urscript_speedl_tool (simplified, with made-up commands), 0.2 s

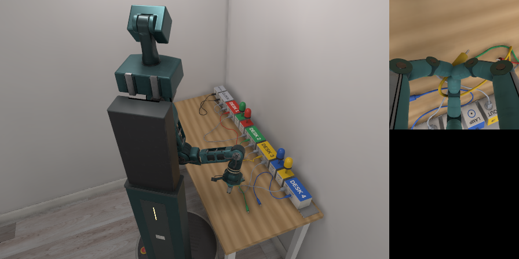R 144 1226 939, 5 95 32, 36 -31 88, 1, tips 0 -10 138, 4 2 135, -9 5 137. Base. Camera 1287, -3 67 74, 100 4 0

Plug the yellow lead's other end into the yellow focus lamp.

speedl(in_tool([-0.003, -0.007, 0.024, 0.00, 0.00, 0.00]), a=5)
rq_move(241)
set_thumb([0.000, 0.000, 0.000])
set_index([0.000, 0.000, 0.000])
set_middle([0.000, 0.000, 0.000])
set_base([0.000, 0.000, 0.00])
